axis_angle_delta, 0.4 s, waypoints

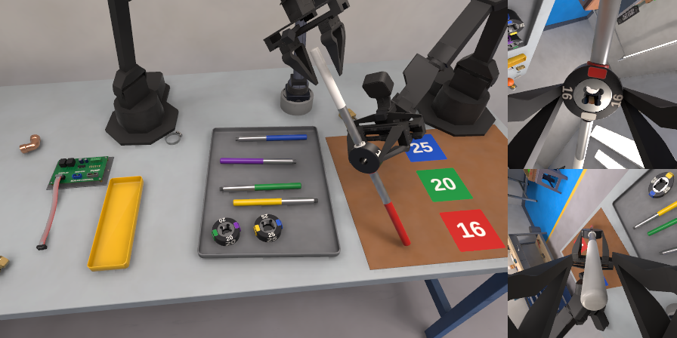R 334 -5 327, 40 48 -78, -38 -69 -61, 48. L 406 77 191, 79 -62 2, 51 67 54, 59. Camera 839 -132 647, -67 -1 -75, 2 100 -2

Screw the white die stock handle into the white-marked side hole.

right position: 0.0 -0.3 -0.2; rotation: -0.42 -0.46 0.78 49.6
left position: 0.0 0.0 0.0; rotation: -0.91 0.41 -0.06 0.1; gripper: 4.9
